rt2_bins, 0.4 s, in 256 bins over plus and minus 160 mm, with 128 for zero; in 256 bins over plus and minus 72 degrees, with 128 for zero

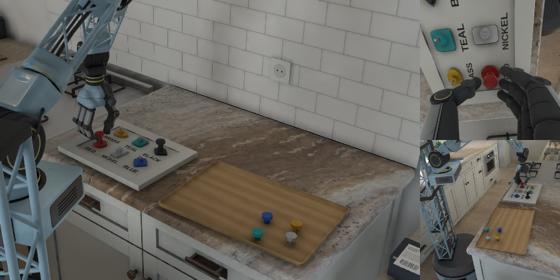R 744 137 984, 0 -1 -100, -85 53 0, 37, tips 0 -31 176, 30 28 178, 0 29 178, -30 29 178. Camera -863 -718 1913, 85 25 -47, 29 -96 2

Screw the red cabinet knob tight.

0 127 131 128 128 128 162 193 128 128 128 128 128 128 128 128 128 128 128 128
